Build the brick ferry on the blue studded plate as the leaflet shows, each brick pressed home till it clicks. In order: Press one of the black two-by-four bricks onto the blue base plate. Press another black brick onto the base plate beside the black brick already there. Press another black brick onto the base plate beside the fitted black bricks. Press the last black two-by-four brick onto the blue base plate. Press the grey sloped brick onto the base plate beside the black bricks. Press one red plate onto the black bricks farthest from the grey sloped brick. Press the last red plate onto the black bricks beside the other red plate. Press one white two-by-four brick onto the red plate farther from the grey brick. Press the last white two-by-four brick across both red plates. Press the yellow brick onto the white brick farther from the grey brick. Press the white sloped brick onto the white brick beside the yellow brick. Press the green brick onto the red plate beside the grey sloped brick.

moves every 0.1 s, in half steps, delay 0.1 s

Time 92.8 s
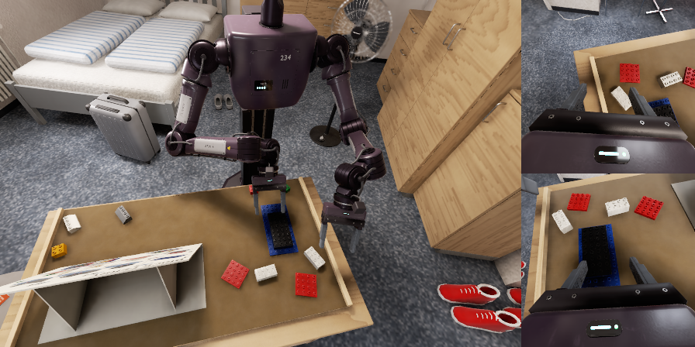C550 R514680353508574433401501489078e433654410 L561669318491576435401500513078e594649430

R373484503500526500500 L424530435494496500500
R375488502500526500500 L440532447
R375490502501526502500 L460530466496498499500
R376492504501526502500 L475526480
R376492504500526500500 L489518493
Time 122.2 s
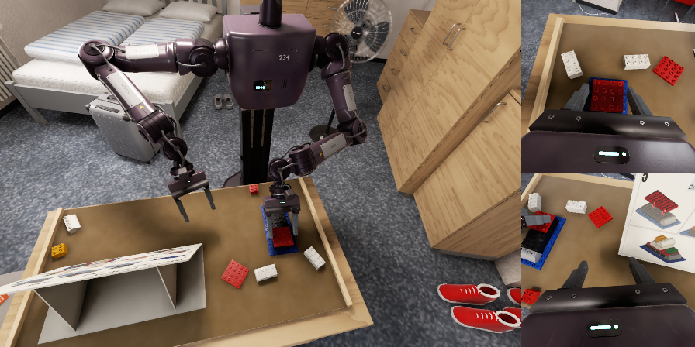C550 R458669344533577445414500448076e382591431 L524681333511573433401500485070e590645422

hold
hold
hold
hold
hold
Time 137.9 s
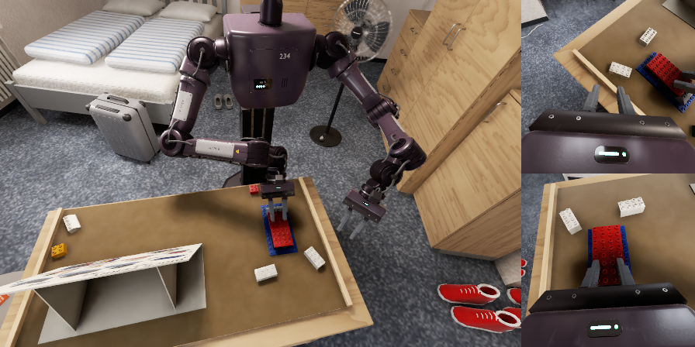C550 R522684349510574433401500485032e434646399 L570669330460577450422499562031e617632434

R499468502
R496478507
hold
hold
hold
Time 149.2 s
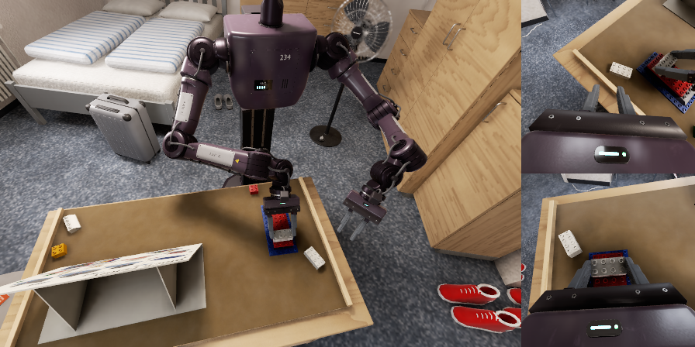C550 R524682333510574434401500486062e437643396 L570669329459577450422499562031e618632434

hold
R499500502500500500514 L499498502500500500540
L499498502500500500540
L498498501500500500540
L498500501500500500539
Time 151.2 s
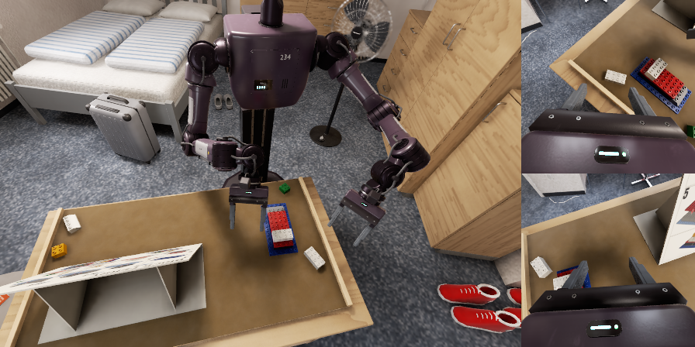C550 R491665331495574433400500509076e442661418 L565665327456576452427500568077e615630429

R370490491498526501500 L481500493500506500500
R372492491498526501500 L481500491498504501500
R372494493501526502500 L481502493498504501500
R371496495501526502500 L481504493500506500500
R373498495498524501500 L483504493500506500500
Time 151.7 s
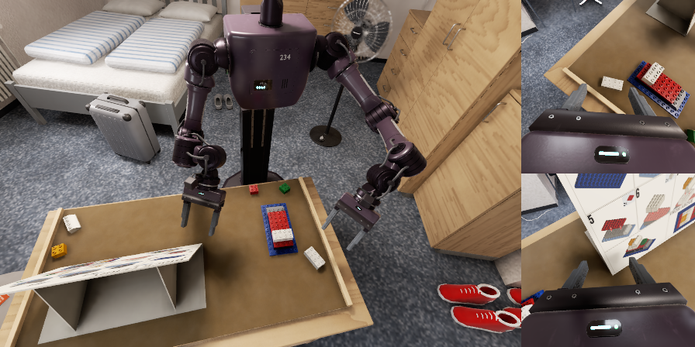C550 R455663328479574436405500532076e436663427 L560665325453575454430500572077e612630426

R370498493498524501500 L483504493500504500500
R372498493500524500500 L482508495498504501500
R373500495500526500500 L484510494498506501500
R375502496501526502500 L486510496500506500500
R375502494499524502500 L486510496500504500500
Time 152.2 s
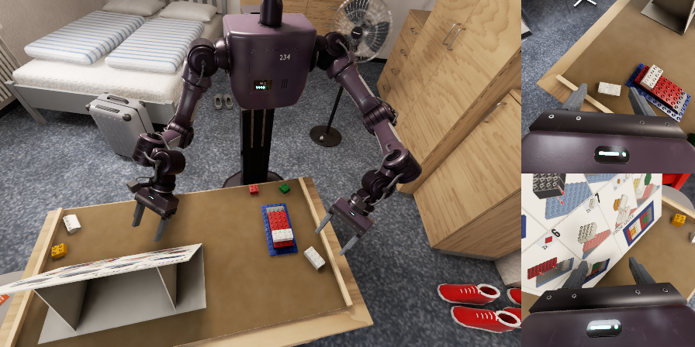C550 R419664326464574443415500553076e424659429 L555668322450575457434500575077e609629422

R375504494498524501500 L489514497498504501500
R374506497500524500500 L491514498499506502500
R376510498500524500500e443454505 L493516498501506502500
R378512497498524501500e449452503 L493516498500504500500
R380516497499524502500e453450497 L494518500498504501500
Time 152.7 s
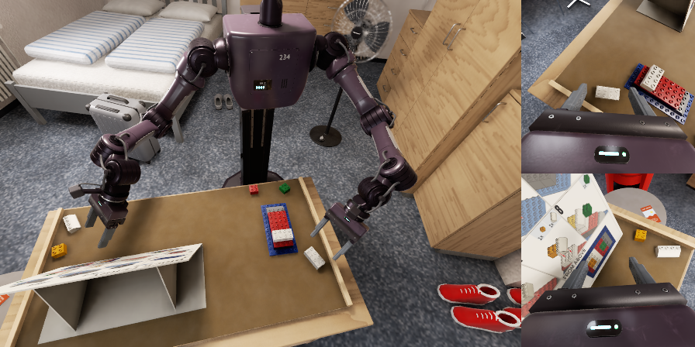C550 R384666323452574453430500572076e406647430 L552672320448575459438499579077e606629420

R382520498499524502500 L498518501498506501500
R397526498500524500500 L499516502
R416530498500522500500 L499512502500504500500
R446532502499516502500 L501510504
R474530504499510502500 L503506503500502500500
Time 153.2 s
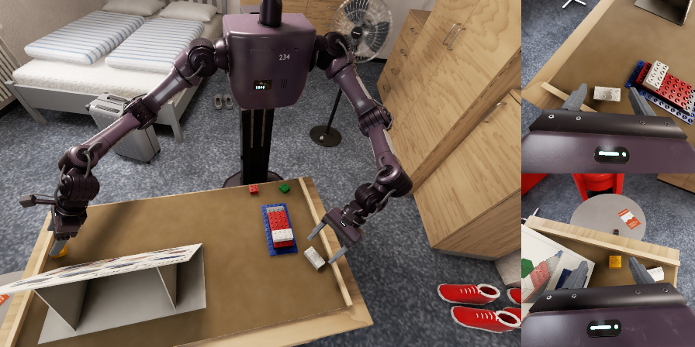C550 R355672322443574464447500585076e396636428 L550677320446575461441500581077e605630419

R493522504 L501506504
R501510504 L501504502
R503506503500500500500 L501504504
hold
hold
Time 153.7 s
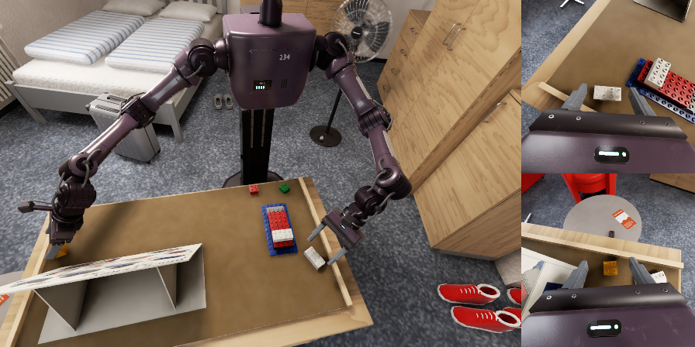C550 R349679322440573468453500588076e396634427 L550679320446575462442500582077e604630419

hold
hold
R503496503
R506496505 L505498503
hold
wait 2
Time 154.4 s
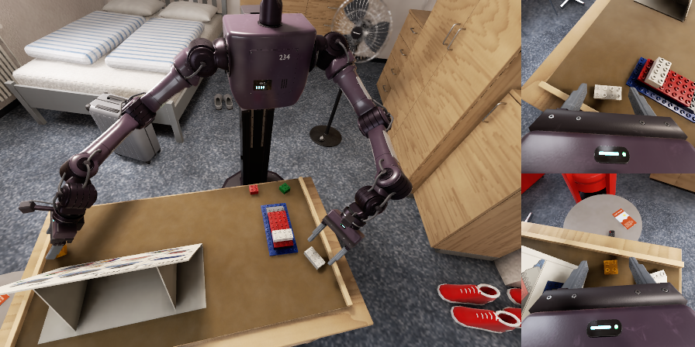C550 R349679322440573467453500588076e396635427 L551679320446575462442500582077e605630419

L496516499
L491534497
L491542497
L496538499
R503496503 L499530502
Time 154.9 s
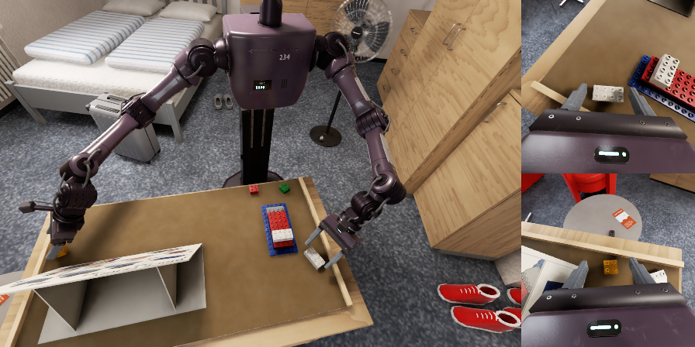C550 R349679322440573468453500588076e396635427 L549685319446575462442500582077e602632418

R503496503 L501518504498498501500
L503508503
hold
hold
hold
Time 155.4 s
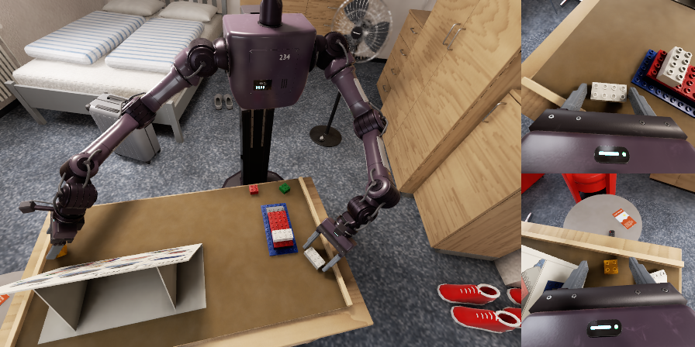C550 R350679322440573468453500588076e396635427 L549690319446574461442500581077e601633419

L501498502500500500460
L501498502500500500460
L501498504500500500460
hold
L501498504500500500460
L501498504501500502490
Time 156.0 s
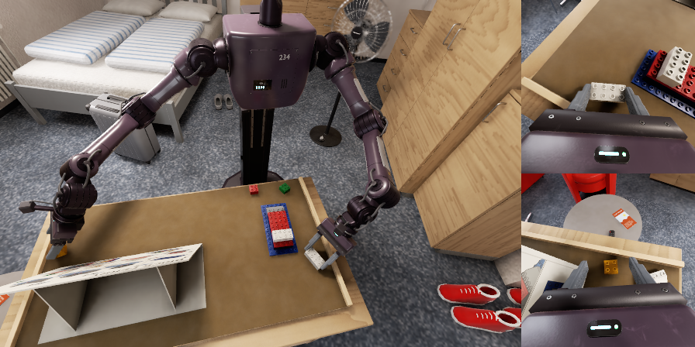C550 R350679322440573468453500588076e396635427 L549690319446574461442500581062e601633419

L501486502501500502490
L501464502500500500490
L499446504499492498500e507498502
L494440508500478500500e510514518
L481444518500462500500e511526530
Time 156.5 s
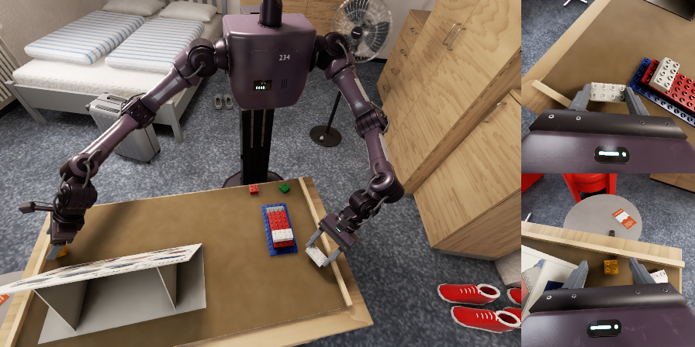C550 R350679322440573468453500588076e396635427 L549682319448575459438500578062e603633420

L464450532500450500500
L449460545500444500500
L442472551498442501500
L441484553498442501500
L442494555500442500500
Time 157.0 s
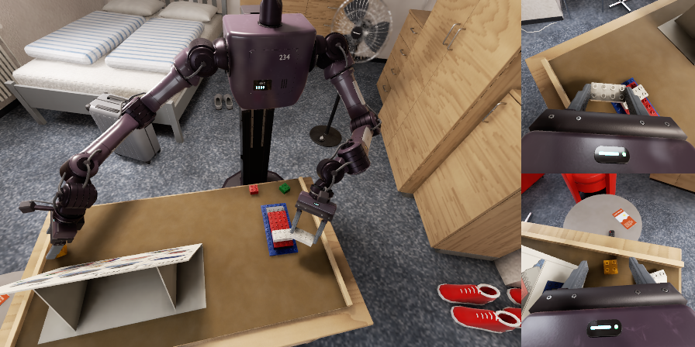C550 R349679322440573468453500588076e396635427 L536671330474574438408500539062e603642428

L447500552500444500500
L455504545500446500500
L467512537500454500500
L481516527499468498500
L492516515499480498500
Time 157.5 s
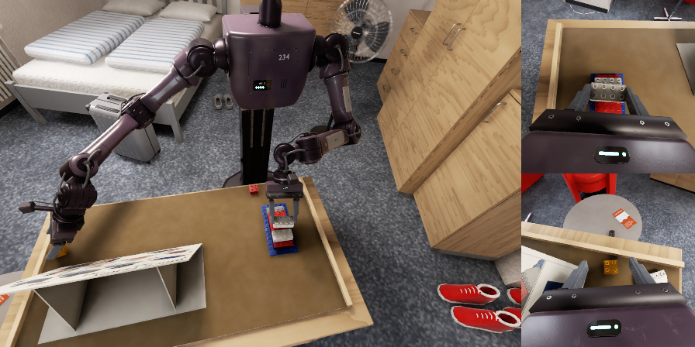C550 R349679322440573468453500588076e396635427 L523673341506574433400499491062e588650428

L500512506
hold
L502502501
hold
hold
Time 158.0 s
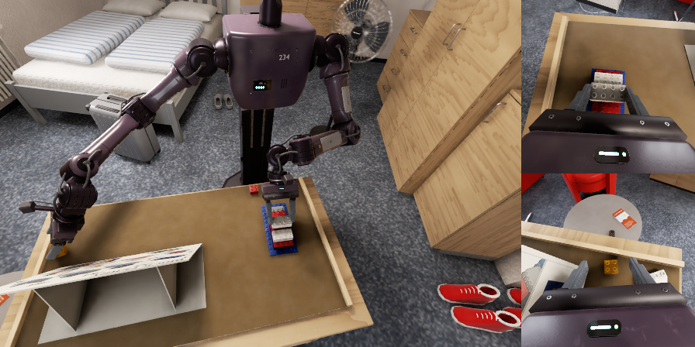C550 R350679322440573468453500588076e396635427 L523675342510574434401500485062e587650427

hold
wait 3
L501510504
L503522503
L504522501
L504516501
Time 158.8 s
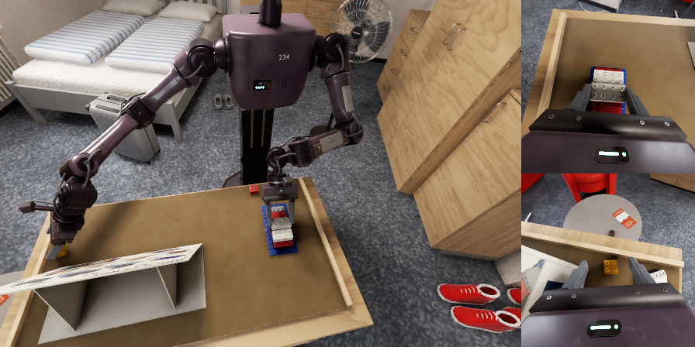C550 R349679322440573468453500588076e396635427 L523678342510574434401500485062e589649426

L502510499
L501506498
L500504500
L501504502
L501512504502500501500
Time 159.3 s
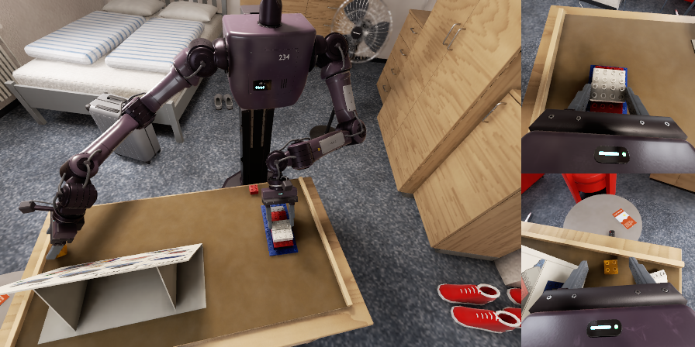C550 R350679322440573468453500588076e396635427 L523681342510574434401500485062e590647425

L503520503
L503528503
L503536503506500500500
L503534503
L503530503
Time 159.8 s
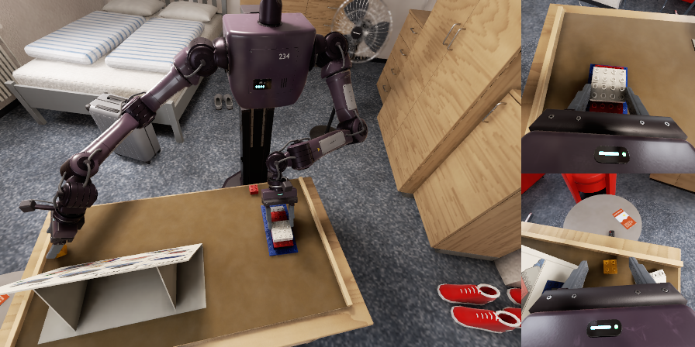C550 R350679322440573467453500588076e396635427 L523682342510574434401500485062e591646424

L503518503502500501500
L503504503502500499500
L503500503500500500500
hold
hold
